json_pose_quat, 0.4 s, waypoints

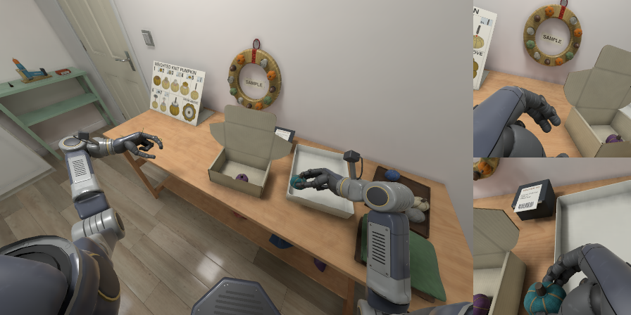R 473 -178 934, 14 78 -61, 87 -39 -29, 30, tips 14 23 125, 24 67 125, 7 68 126, -10 41 65, -22 39 58. L 518 378 975, -8 -86 -50, -95 22 -23, 35, tips 15 -22 124, 24 -71 125, 6 -72 125, -10 -40 66, -21 -39 60. Base. Camera 113 11 1398, 69 9 -72, 12 -99 0
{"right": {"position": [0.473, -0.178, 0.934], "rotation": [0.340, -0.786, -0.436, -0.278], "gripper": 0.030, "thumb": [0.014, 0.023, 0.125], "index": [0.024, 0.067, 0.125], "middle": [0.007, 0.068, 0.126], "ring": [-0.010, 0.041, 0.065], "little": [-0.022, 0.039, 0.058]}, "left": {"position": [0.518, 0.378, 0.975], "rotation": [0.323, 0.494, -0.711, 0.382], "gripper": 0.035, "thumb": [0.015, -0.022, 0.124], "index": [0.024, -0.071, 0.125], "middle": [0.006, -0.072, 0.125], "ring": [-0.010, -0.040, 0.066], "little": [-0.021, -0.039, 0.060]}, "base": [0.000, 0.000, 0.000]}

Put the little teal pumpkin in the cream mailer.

{"right": {"position": [0.509, -0.034, 0.937], "rotation": [0.336, -0.763, -0.480, -0.272], "gripper": 0.014, "thumb": [0.015, 0.027, 0.124], "index": [0.024, 0.065, 0.125], "middle": [0.006, 0.065, 0.125], "little": [-0.021, 0.039, 0.058]}, "left": {"ring": [-0.010, -0.040, 0.065]}}
